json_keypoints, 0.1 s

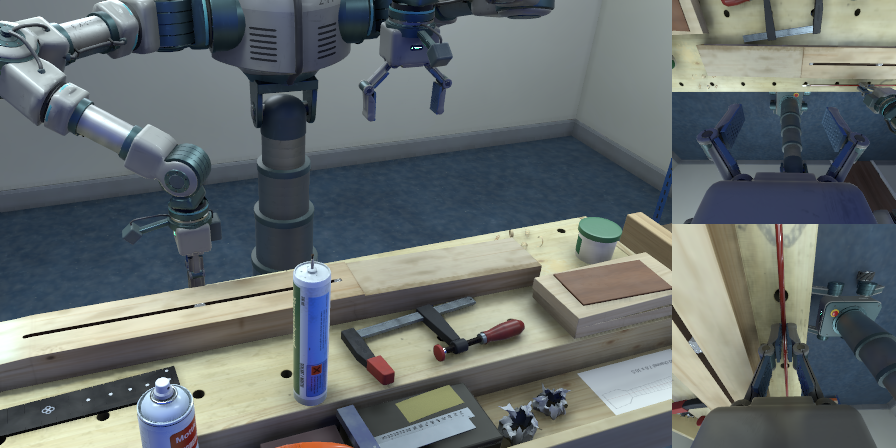R 399 -253 29, -1 1 -100, -100 -4 1, 5. L 489 62 342, 0 1 -100, 0 -100 -1, 96. Base. Camera 1361 -336 722, -81 28 -51, 31 95 3
{"right": {"points": [400.4, -254.3, 149.1, 411.7, -252.1, 29.0, 386.3, -253.1, 29.3]}, "left": {"points": [489.4, 61.4, 462.3, 488.7, 4.3, 341.9, 489.2, 120.3, 342.8]}, "base": [0.0, 0.0, 0.000]}

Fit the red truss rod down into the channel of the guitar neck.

{"right": {"points": [404.4, -254.3, 183.7, 413.0, -252.2, 63.6, 393.0, -253.0, 63.8]}, "left": {"points": [489.0, 61.4, 462.6, 488.4, 4.3, 342.1, 488.8, 120.3, 343.0]}, "base": [0.1, -0.1, 0.000]}
